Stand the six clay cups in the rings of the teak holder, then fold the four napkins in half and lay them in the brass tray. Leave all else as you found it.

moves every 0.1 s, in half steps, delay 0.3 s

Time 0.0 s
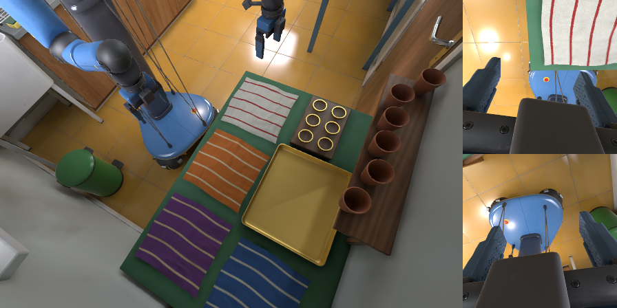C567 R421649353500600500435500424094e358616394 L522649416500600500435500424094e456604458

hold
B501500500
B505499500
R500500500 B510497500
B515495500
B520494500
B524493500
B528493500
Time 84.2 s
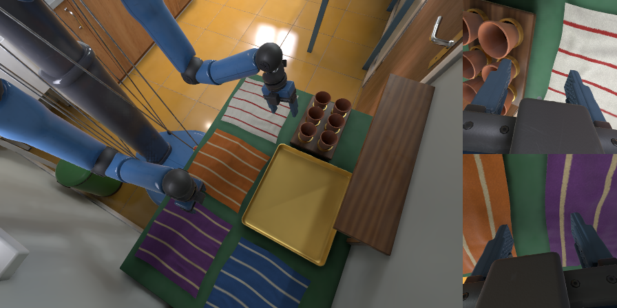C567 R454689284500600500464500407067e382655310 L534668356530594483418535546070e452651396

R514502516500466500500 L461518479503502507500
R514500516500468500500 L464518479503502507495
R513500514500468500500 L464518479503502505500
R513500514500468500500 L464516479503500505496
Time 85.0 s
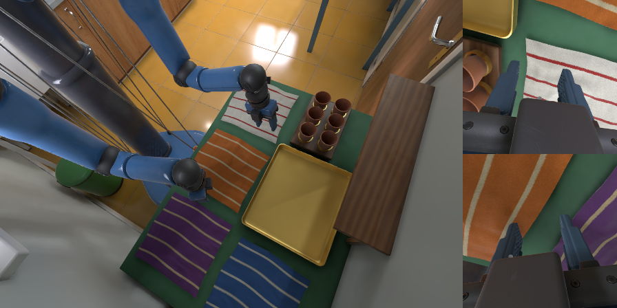C567 R460690291501600499513499401050e385655311 L518676347522597488416526548051e445653395

R513500514498468501500 L464518479503502507500
R513500514500468500500 L464516479503500505500
R512500516499468498500 L462516480503500505500
R512500516499466498500 L461516479503502505500
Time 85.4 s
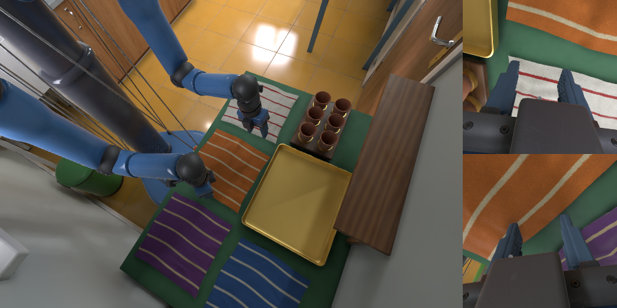C567 R462690294501600498538498408050e387655311 L509680343518598490416521550051e442653394

R511500515500468500500 L464516479503502505500
R511502515500470500500 L465516481503500505500
R511502515500472500500 L467516482503500505500
R510502511500474500500 L470514483503502505500
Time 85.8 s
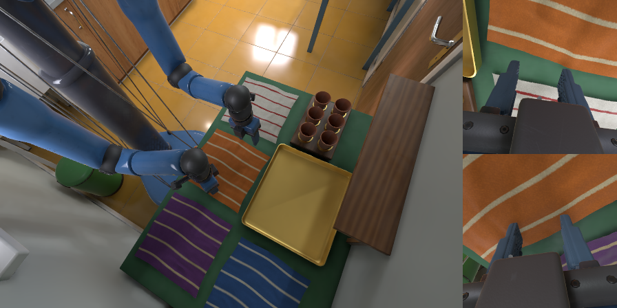C567 R465690297502600498560497420050e388655311 L501683338514599492416516551051e439654394

R509500509500478500500 L476512487503502505500
R506502508500484500500 L480512490503500505500
R505504506500486500500 L481512493503500505500
R503506505501488502500 L482514495503502507500
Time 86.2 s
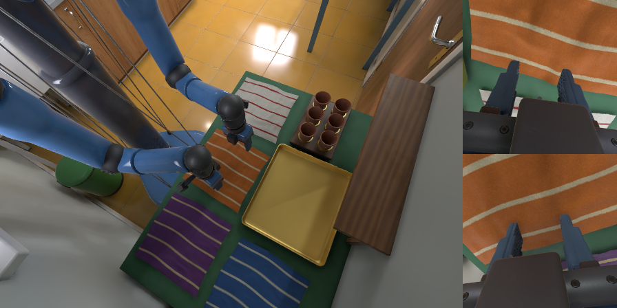C567 R468691300502600498576497435050e390654312 L494687334510599494415512552051e437654394

R503506505502490504500 L481518498506502508500
R501508506502490504500 L483518497506500508500
R500506504503492501500 L486516498503500507500
R501504502503494501500 L491512500503500507500
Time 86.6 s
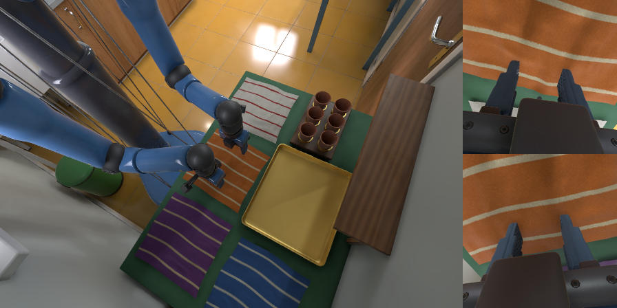C567 R469692302501600499582498443050e391654312 L490690333505600497415506553051e437654393

L496506500
hold
R500500500
L498498501
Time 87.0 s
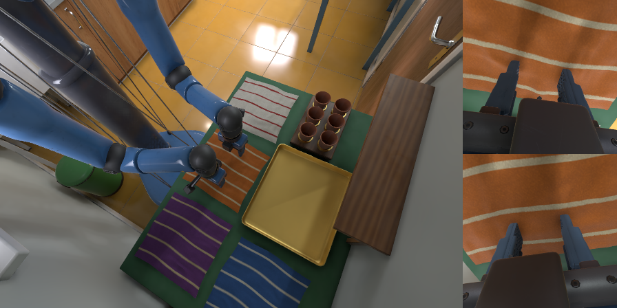C567 R469693302500600500585500448050e392654312 L487693332500600500415500553051e437654392

hold
R498502501 L500502500
R498504501 L500506500
R500506500 L500506500
L500506500
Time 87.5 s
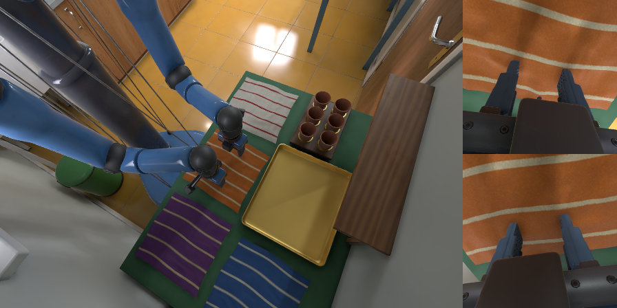C567 R469693302500600500585500448050e392654312 L487693332500600500415500553051e438654392

R500504500 L500504500
R500506500 L500504500
R500506500 L500504500
R500506500 L500504500
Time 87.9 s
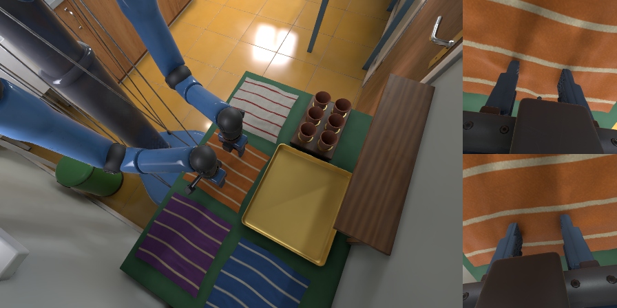C567 R469694302500600500585500448050e392654312 L487695332500600500415500553051e437654392

R498506501
R498504501 L500502500
R500504500 L498502501
R500506500 L498502501
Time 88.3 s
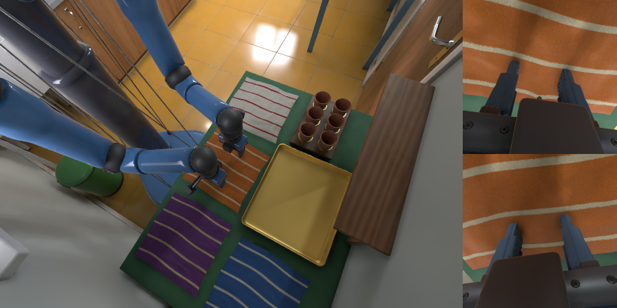C567 R469696302500600500585500447050e391654312 L487696332500600500415500553051e437654392

L500502500
L502504499
hold
hold
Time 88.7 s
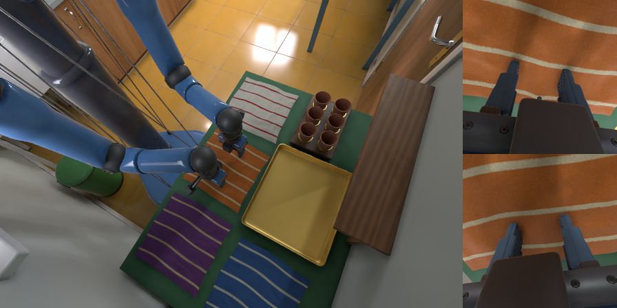C567 R469696302500600500585500447050e391654312 L487696332500600500415500553051e437654392

L502504499
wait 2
R500504500500500500497 L502504499500500500497
hold
R500506500
hold
R500506500500500500497 L500504500500500500497
hold
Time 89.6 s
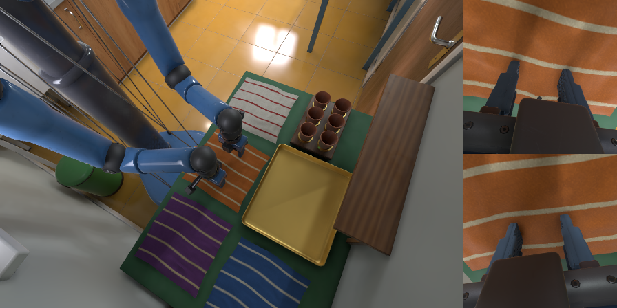C567 R469696302500600500585500447049e391654312 L487696332500600500415500553050e437654392

R500504500500500500497 L500504500500500500497
hold
R502506499500500500497 L502504499500500500497
hold
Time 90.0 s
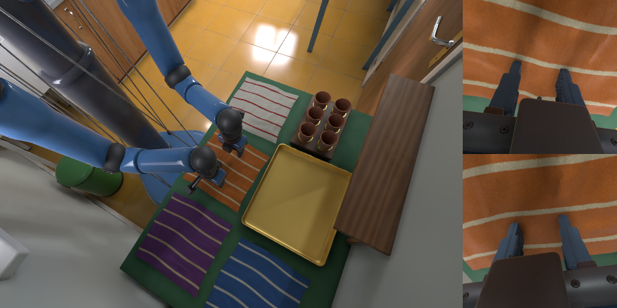C567 R469696302500600500585500448044e391654312 L487696332500600500415500553044e437654392

R502504499500500500497 L502506499500500500497
hold
R500506500500500500497 L502504499500500500497
hold
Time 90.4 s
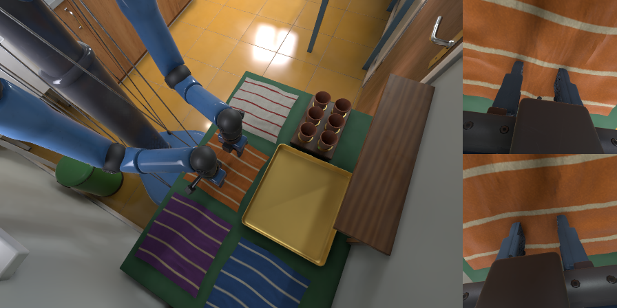C567 R469696302500600500585500448040e391654312 L487696332500600500415500553040e437654392

R500506500500500500497 L500504500500500500497
hold
R502504499500500500497 L500506500500500500497
hold
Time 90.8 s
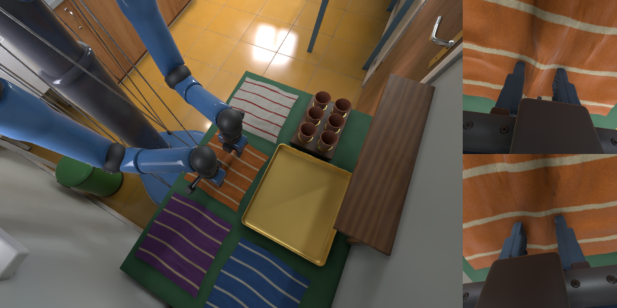C567 R469696302500600500585500448037e391654312 L487696332500600500415500553035e437654392

R502506499500500500497 L502504499500500500497
hold
R502506499500500500497 L502504499500500500497
hold
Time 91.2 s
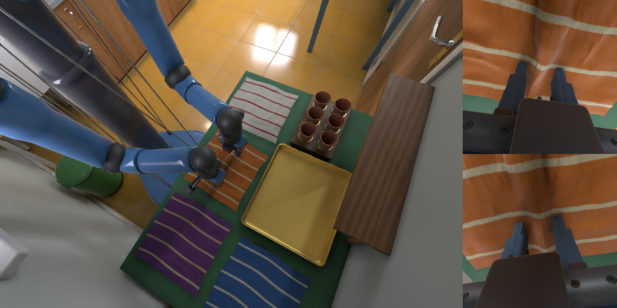C567 R469696302500600500585500448032e391654312 L487696332500600500415500553031e437654392

R500504500500500500497 L500506500500500500497
hold
R502506499500500500497 L501504502500500500497
hold
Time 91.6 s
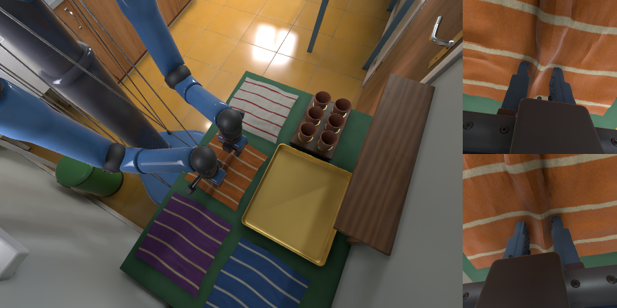C567 R469696302500600500585500448029e391654312 L487696332500600500415500553027e437654392

R502506499500502500497 L502506499500500500497
hold
R500504500500500500497 L502504499500500500497
hold
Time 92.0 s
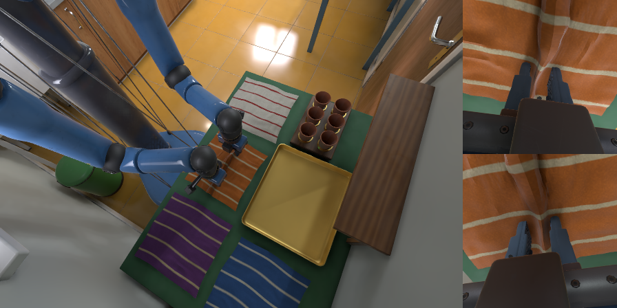C567 R469696303500600500585500448025e391654312 L487696332500600500415500553022e437654392

R502506499500500500497 L502506499500500500497
hold
R502506499500500500497 L500504500500500500497
hold
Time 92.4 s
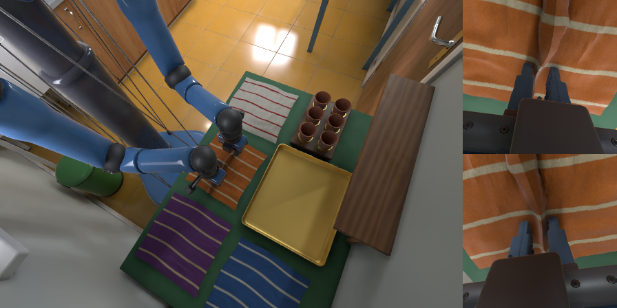C567 R469696303500600500585500447021e391654312 L487696332500600500415500553018e437654392

R501506497500500500497 L502506499500500500497
hold
R500504500500500500497 L502506499500500500497
hold
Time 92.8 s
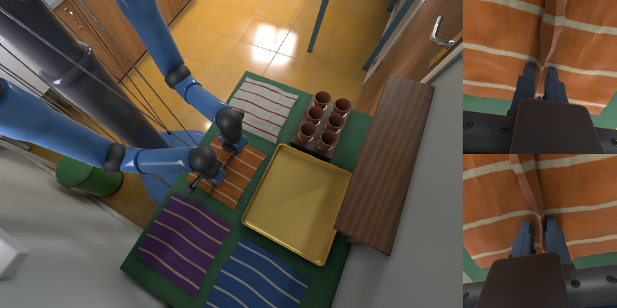C567 R469696303500600500585500447017e391654312 L487696332500600500415500553014e437654392

R501506497500500500497 L501504502500500500497
hold
R502506499500500500497 L500504500500500500497
L500506500
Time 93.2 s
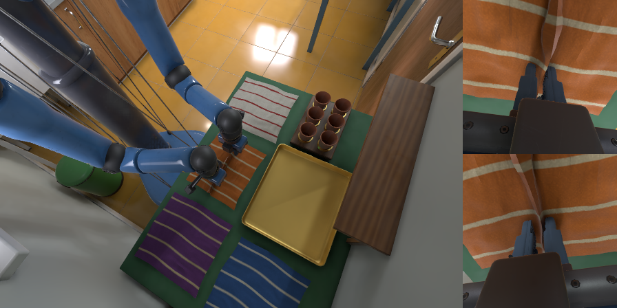C567 R469696303500600500585500447013e391654312 L487696332500600500415500553010e437654392

R499506498500500500497 L500506500501500502497
hold
R500504500500500500497
R500506500
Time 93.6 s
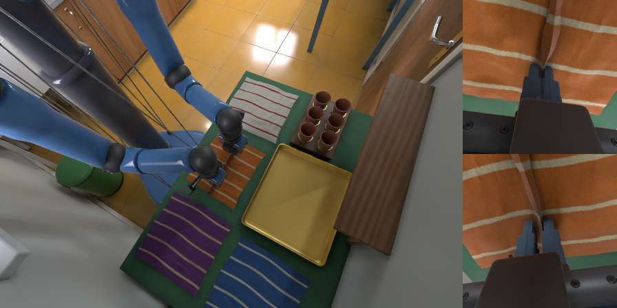C567 R469696302500600500585500447007e391654312 L487696332500600500415501553002e437654392

hold
L500506500500500500507
hold
hold
hold
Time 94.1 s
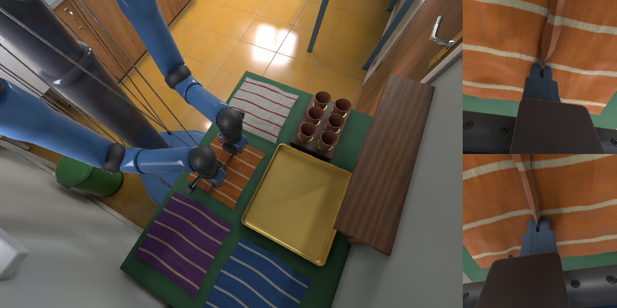C567 R469696302500600500585499448002e391654312 L487696332500600500415500553002e437654392

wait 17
R500498500500500500497 L500496500499500498504
R500488500499500498500 L501486502498500496500
R500478500497502495500 L500478500497500495500
R499474498495502494504 L498476501497500493500
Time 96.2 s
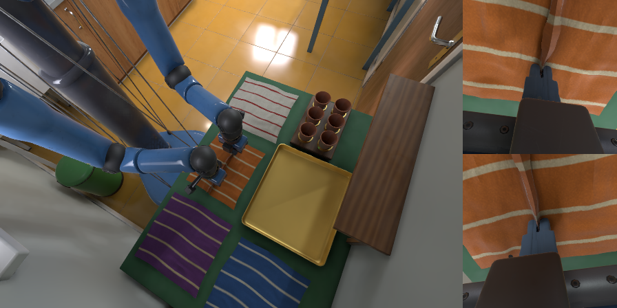C567 R469696302500600500585500448002e391654312 L487696332500600500415500553002e437654392

R499474498495500494500 L498476501497500493500
R502476499496498491500 L502476499495500494500
R504476498493498490500 L504474498493498490500
R505472497493500490500 L504472498494498487500
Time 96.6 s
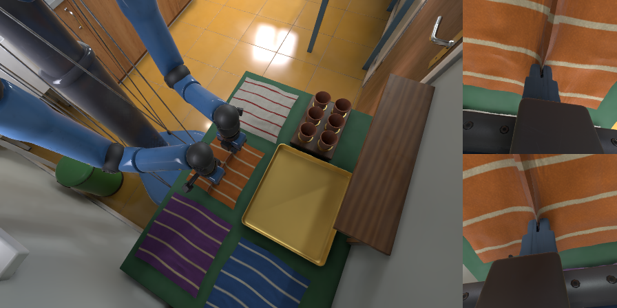C567 R469692302504600497585495447002e390654312 L487692332505600497415505553002e436654393

R505470497492500488500 L504472498494500487500
R504472498491498486500 L504470498492500488500
R504472498491498486500 L502470499491498486500
R505470497492500488500 L504472498491498486500
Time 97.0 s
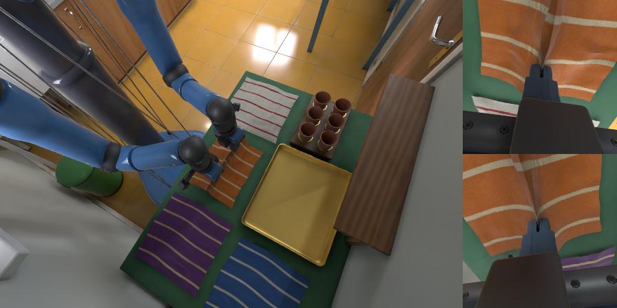C567 R470686302512599493584486448002e388655313 L488686332513599493416514552002e434655395

R507472497492500488500 L505474497492500488500
R507474497492498488500 L507472497492500488500
R509472496493498486500 L507472497491498486500
R511470495492498484500 L509470496493498486500
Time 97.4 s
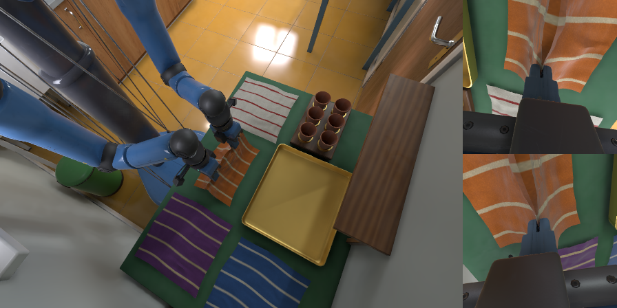C567 R471679301522597487583475450002e386655314 L489679331522597487417526550002e432655397

R513470494491498485500 L512470497492498484500
R514468493491498486500 L514468496491498485500
R517468494491498485500 L514468496491498485500
R519468493491500485500 L517468494491498485500
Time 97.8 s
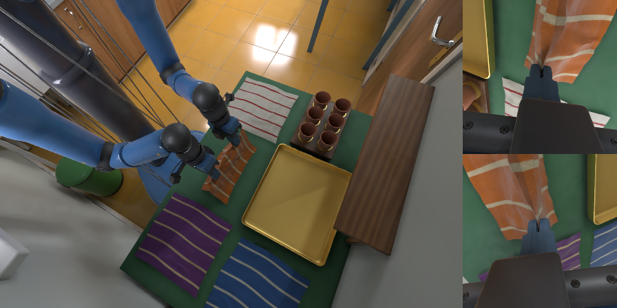C567 R473673300532593482580463453002e383655314 L491673331532593482420537547002e431655399

R518468491491498485500 L517468494492498484500
R518468491491498485500 L517468494492498484500
R517472494491498486500 L515470495491498486500
R515474495494498487500 L513474494492498488500
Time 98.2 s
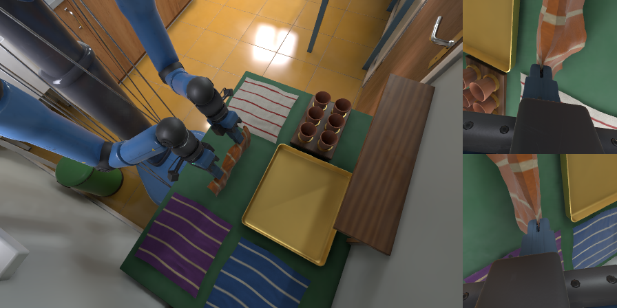C567 R477666299543587476576451457002e383656314 L494666330543587476425550543002e429656400

R511480495495500489500 L510480498495498489500
R507488497497500493500 L506488499497500493500
R504494498 L504494498
hold
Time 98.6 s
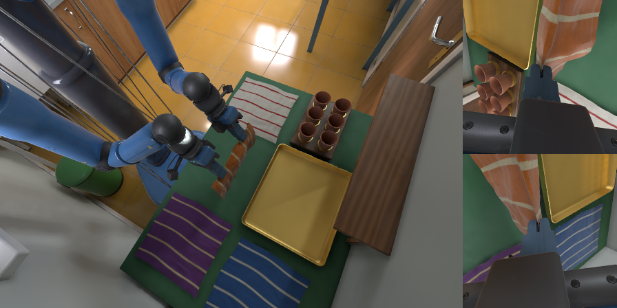C567 R481660297552581472571441461002e383656314 L497659328552580472429559539002e429656400

hold
hold
hold
hold
